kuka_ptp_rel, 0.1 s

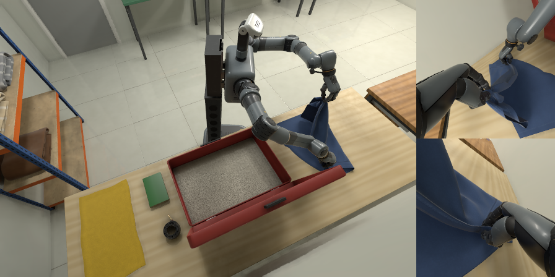R joints 78 102 -109 108 74 -21 33, 552 -472 23, -1 0 -100, 100 5 -1, 0, tips 16 43 122, 24 57 125, 6 57 124, -13 52 121. L joints 87 24 -55 94 72 -75 29, 529 -185 261, 0 0 -100, -54 84 0, 0, tips 18 -45 120, 25 -60 125, 6 -59 125, -13 -53 121. Torso joints 568. Base. Camera -50 -1046 1172, -6 53 -85, 100 6 -4

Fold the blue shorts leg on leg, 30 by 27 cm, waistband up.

R: PTP_REL {A1 0.38, A2 -0.27, A3 0.26, A4 -0.37, A5 1.03, A6 -0.52, A7 -0.77}
